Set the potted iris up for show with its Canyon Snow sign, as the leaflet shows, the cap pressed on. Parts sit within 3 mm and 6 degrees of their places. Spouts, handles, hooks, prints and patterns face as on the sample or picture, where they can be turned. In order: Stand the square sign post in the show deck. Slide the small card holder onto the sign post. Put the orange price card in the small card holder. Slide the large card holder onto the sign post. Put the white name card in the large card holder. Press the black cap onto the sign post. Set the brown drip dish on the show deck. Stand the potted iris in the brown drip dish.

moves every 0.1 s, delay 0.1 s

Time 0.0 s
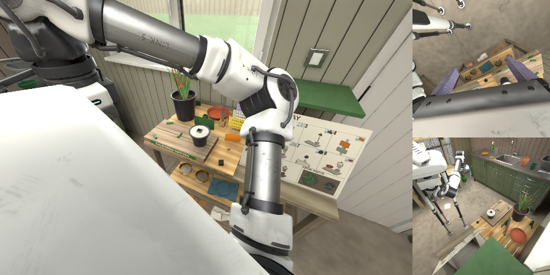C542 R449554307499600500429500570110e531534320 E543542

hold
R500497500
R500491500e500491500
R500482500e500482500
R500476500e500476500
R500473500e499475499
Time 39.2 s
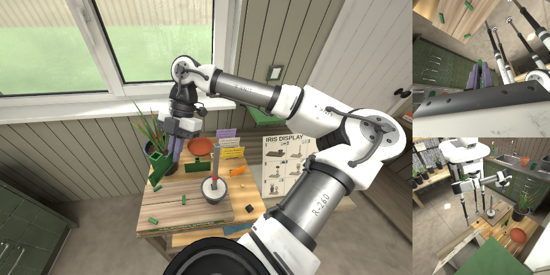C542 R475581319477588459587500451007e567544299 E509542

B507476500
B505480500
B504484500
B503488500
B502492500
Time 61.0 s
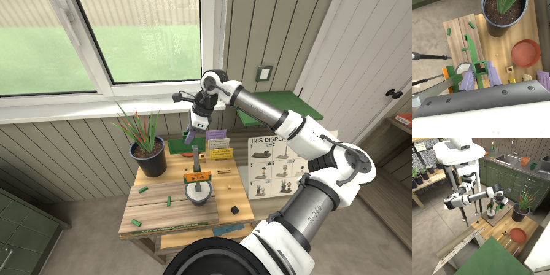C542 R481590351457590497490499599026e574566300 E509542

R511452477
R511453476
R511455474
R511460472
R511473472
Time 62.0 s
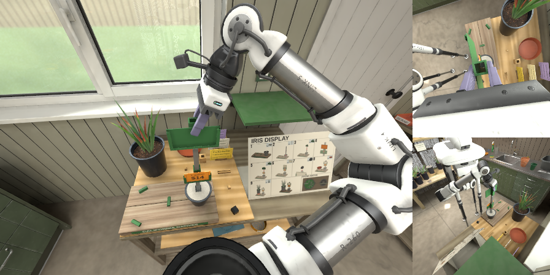C542 R490561327457590496490499599026e580554285 E509542

R500500500
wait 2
R500502500
R500504500500500499500
R501505500
R500505500
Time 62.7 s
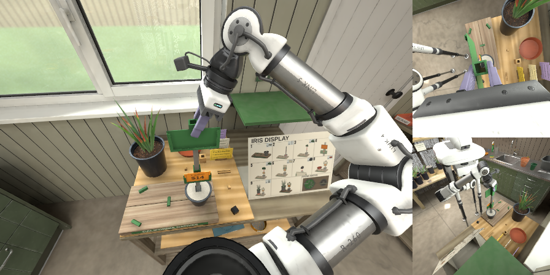C542 R490562327458591496490500599026e580555285 E509542

R500505501
R500505501
hold
hold
hold
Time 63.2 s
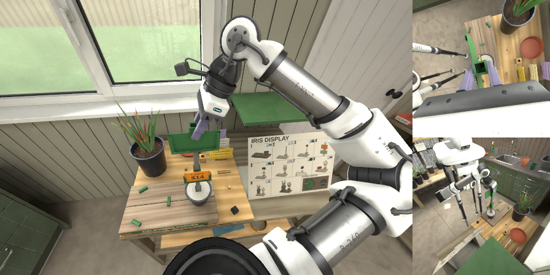C542 R491565327458591496490499599026e580556285 E509542

R500503500
R500508500
R500516500
R500526500
R500534500
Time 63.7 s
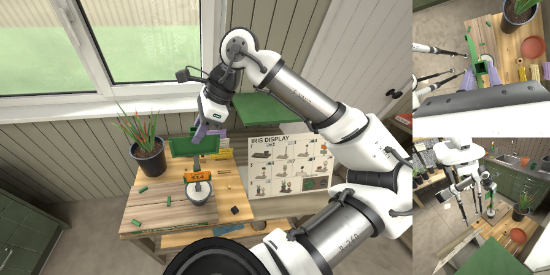C542 R490571328458591496490499599026e582560284 E509542

R500538500
R501534500
R500526500
R500518500
R500512500
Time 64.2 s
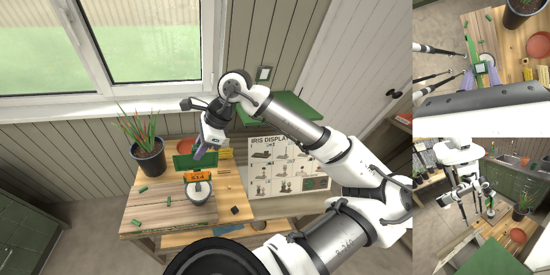C542 R490586327458591496490500599026e584568283 E509542

R500507500500500500520
R500503500
hold
hold
hold
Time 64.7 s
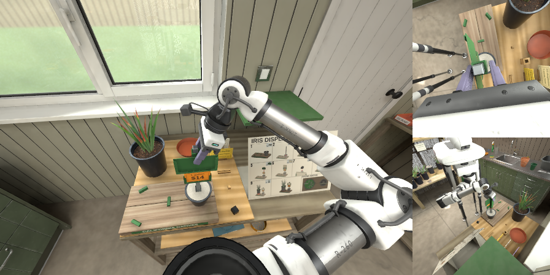C542 R490589327458591496490500599043e584571282 E509542

hold
hold
hold
R500494500
R500487500
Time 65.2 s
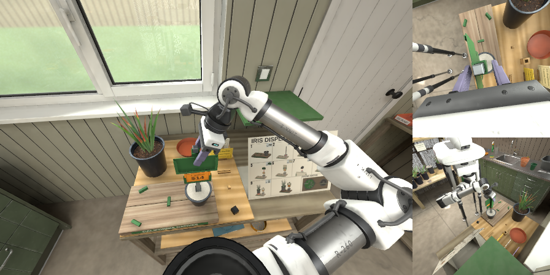C542 R490589327458591496490500599046e584571282 E509542

R500477500
R502470501
R507467507500499498500
R512471515500499497478
R515487528500500495500
